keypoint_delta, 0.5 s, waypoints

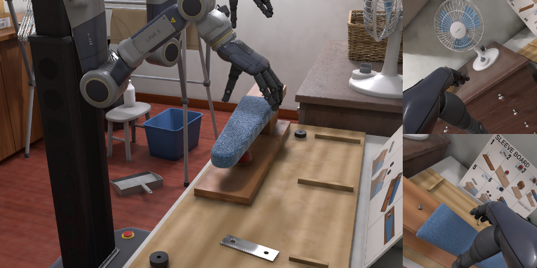R 107 327 968, 2 100 6, 95 0 -31, 96, tips 15 -10 124, 21 105 124, 4 103 126, -13 104 122, -27 100 105. L 153 235 1476, 32 94 -12, -88 34 34, 96, tips 15 12 123, 21 -106 124, 4 -106 125, -13 -107 122, -28 -104 102. Base. Camera 477, 0 39 92, 100 1 0

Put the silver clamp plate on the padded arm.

R501484500499499500499500500t500500500i500500500m500500500r500500500l499502499 L501500500498500501499501501 B500500500
